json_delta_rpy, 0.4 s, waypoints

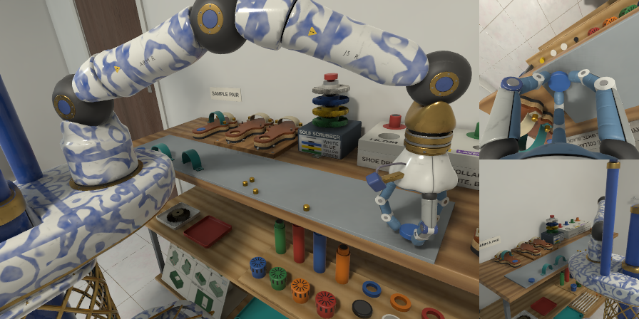R 318 -573 37, 1 0 -100, 87 50 0, 34, tips 0 -25 146, 22 12 146, -22 13 146. Base. Camera -159 -640 370, 66 64 -40, 66 -74 -10

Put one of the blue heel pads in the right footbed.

{"arm": {"position": {"x": 32.7, "y": 158.1, "z": 12.9}, "rotation": {"roll": 0.1, "pitch": 0.1, "yaw": 0.0}, "grip": 0.13, "thumb": {"thumb_x": 0.0, "thumb_y": 3.8, "thumb_z": -1.2}, "index": {"index_x": -4.8, "index_y": -2.8, "index_z": -1.4}, "middle": {"middle_x": 5.0, "middle_y": -2.7, "middle_z": -1.6}}}
